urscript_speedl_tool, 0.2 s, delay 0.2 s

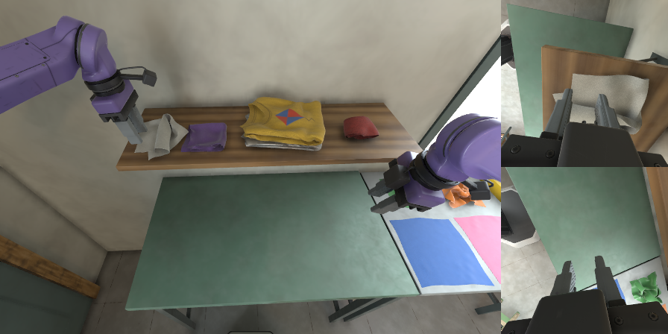R 281 407 268, -18 96 20, 14 -18 97, 30. L -288 356 437, 9 100 2, -3 -2 100, 34. Base. Head 0 48. Camera 753, 0 74 67, 100 0 0

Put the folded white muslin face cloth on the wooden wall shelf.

speedl(in_tool([0.000, 0.000, 0.000, 0.00, 0.00, 0.00]), a=5) # right
rq_move(174) # right
speedl(in_tool([0.012, -0.010, 0.052, 0.00, 0.03, 0.00]), a=5) # left
rq_move(162) # left
set_base([0.000, 0.000, 0.00])
set_head([0.00, 0.00])
